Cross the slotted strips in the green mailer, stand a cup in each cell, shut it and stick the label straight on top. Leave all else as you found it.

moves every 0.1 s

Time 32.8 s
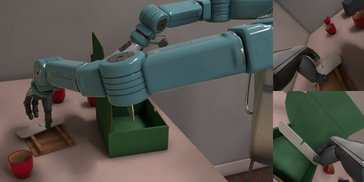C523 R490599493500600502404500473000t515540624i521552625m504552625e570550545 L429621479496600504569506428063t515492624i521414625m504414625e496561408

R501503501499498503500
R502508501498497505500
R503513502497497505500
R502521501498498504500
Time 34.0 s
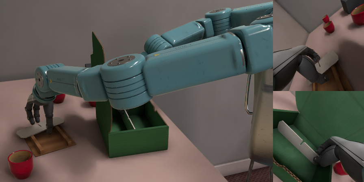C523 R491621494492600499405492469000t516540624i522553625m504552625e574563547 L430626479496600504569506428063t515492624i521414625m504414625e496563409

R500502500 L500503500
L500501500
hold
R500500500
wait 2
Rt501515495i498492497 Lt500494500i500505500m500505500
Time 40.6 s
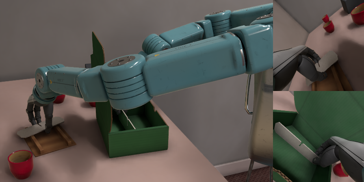C523 R489620493492600499405492469007t515536625i521557626m504557625e573564545 L430626479496600504569506428045t515483624i521424625m505423625e497563409

hold
Rt500496500i500504500m500504500
hold
Rt500497500
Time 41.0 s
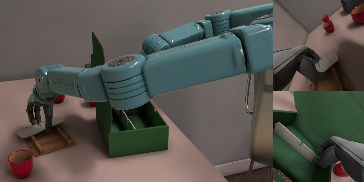C523 R489620493492600499405492469010t515534625i521559626m504559625e573564545 L430626479496600504569506428045t515483624i521424625m505423625e497563409

hold
hold
hold
R500498500t500496500i500504500m500504500 L500497500
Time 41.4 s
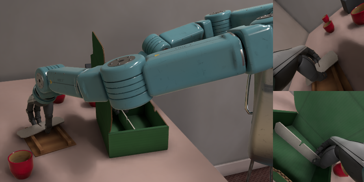C523 R489620493492600499405492469014t515532625i521561626m504561625e573564545 L430626479496600504569506428045t515483624i521424625m505423625e497563409

R500496500t500494500i500506500m500506500 L500492500
R500491500 L500485500e498489496
R500487500 L500478500
R500479500 L501468498500500498500
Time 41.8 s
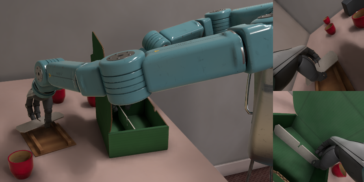C523 R489616493492600499405492469025t515527625i521567626m504567625e573563546 L430621479496600504569506428045t515483624i521424625m505423625e496560408

R500473500 L502460493499501497500
R502468500503495501500 L504453489498502496500
R505468501506490502500 L507450487498503494500
R509474502509485503500 L510448488498503493500
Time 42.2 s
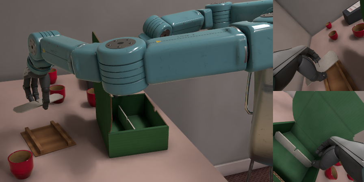C523 R490604493491600502408492462026t515527624i521567626m504567625e573556548 L432602475502600502568500426045t515483624i521424625m505423625e495552403

R511482502512481503500 L511447489497503493500t502489499
R512487501514479504500 L514446492497504494500e499472497
R512489502514479504500 L515445495497504494500
R513490502513479504500 L518446500497503495500
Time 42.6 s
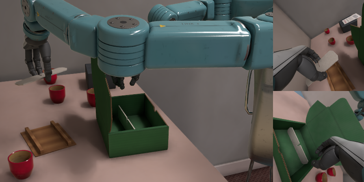C523 R494598495482597517423497437026t515527624i521567626m504567625e574550552 L437579471510599498563492423045t516483624i521424625m505423625e495541401

R513490502513478504500 L521448506497503496500
R513491502513478504500 L524451511497503496500
R513491502514479504500 L527454517497503497500
R513492503514479504500 L529458523496503499500
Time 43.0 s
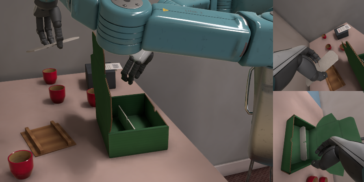C523 R500593496469591528446507416026t515527624i521567626m504567625e576545555 L447558475515599493559486421045t516483624i521424625m505423625e495532406

R512492503513479504500 L532463528496502500500
R513492503513478504500 L534469533496502501500e504478524
R513492503514478504500 L536476537495502501500e506479529
R513492503514479504500 L538486540494502501500t500490498e507481533
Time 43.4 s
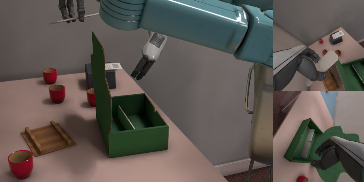C523 R504590497455583533470520407026t515527624i521567626m504567625e578540558 L460546486514598488557482420045t516483624i521424625m505423625e497523416

R513493503513479504500 L538496542493502501500
R512492505513479504500e506487507 L538507542491501502500
R512491504513479504500 L538515539490501501500
R514492503514479504500 L536527533488502500500
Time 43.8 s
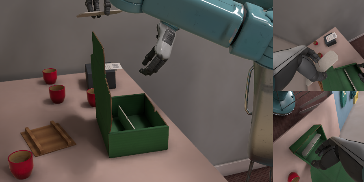C523 R508586499440574532497538407026t515527624i521567626m504567625e580536561 L476546503512596476556474422044t516483624i521424625m505423625e500519432

R513492504513479504500 L532537527487503499500
R510493504512481503500 L527546518485504497500
R508493503510485503500 L523551509484504495500
R506495502507489502500 L518554499484504494500e504521521
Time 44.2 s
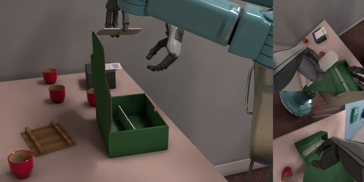C523 R513582500427564525521556420026t515527624i521567626m504567625e583532563 L490564512513587453551454427044t516483624i521424625m505423625e504525446

R504497501504493501500 L514554493484504493500
L510552487485504493500
L507548484486504493500
L504538485489504494500
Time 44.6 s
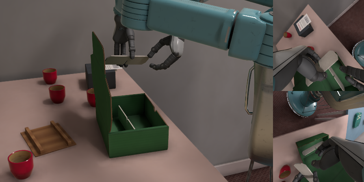C523 R514581500425562522526559423026t515527624i521567626m504567625e584531563 L495586507518573435541434437044t516483624i521424625m505423625e504535452

L502527488492503495500
L501515494
L500505498
L500500500500500500500
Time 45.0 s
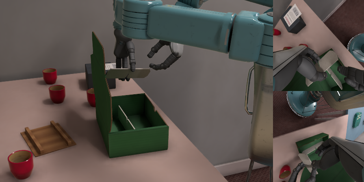C523 R514581500425562523526559423026t515527624i521567626m504567625e584531563 L495593503519568429536428441044t516483624i521424625m505423625e504540452

hold
L500500500
R495506501501500501500t500506500i500494500m500495500
R485516502503501502500
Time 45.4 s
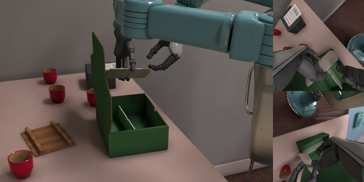C523 R513583501425561523525560424021t515529625i521565626m504565625e583532563 L495593503519568429536428441044t516483624i521424625m505423625e504540452

R479521504504501502500t500506500i500493500m500495500
R480518504t500505500i500493500m500495500
R485512504501500501500t500505500i500493500m500495500 Lt499490499i500506500m499504499
R490508504t500505500i500493499m500495500
